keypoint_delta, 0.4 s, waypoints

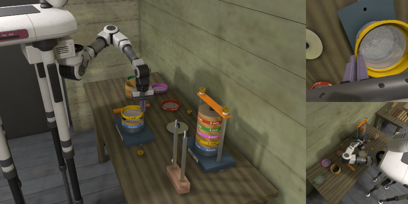R -56 777 1315, 0 100 0, -97 0 -24, 3. Base. Camera 1673, 0 49 87, 100 0 0

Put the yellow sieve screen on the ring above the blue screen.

R500505500495500500503500502 B500500500
